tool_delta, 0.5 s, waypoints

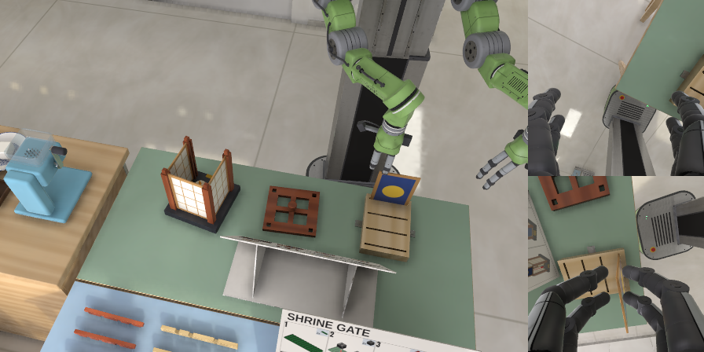R 333 1030 807, -1 100 1, 36 0 93, 16, tips 18 -16 146, 18 16 146, -18 16 147, -18 -16 147. L 674 1020 758, 0 100 0, -97 0 -23, 126, tips 18 74 147, 18 -74 147, -18 -74 147, -18 74 147. Base. Camera 2031, 0 80 59, 100 0 0

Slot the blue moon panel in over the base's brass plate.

R447515511500499484501t500500500i500501500m500500500r500501500 L500500500 B500500500
